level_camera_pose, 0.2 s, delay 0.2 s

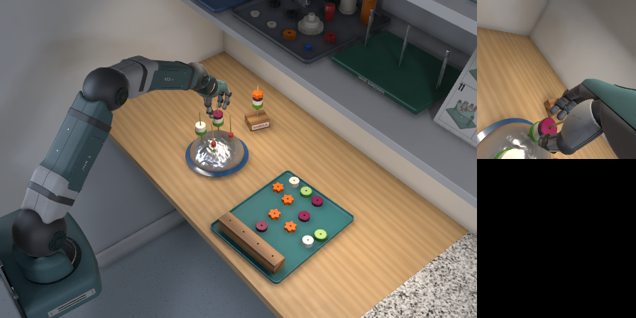R -75 1157 1412, 1 100 2, 54 -2 84, 38, tips 15 20 125, 22 73 125, 4 73 125. Camera 1316, 0 70 72, 100 1 0
R481789603501600502554498584038t500500500i500500500m500500500

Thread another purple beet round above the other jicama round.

R488782595501600502558498581037t500501500
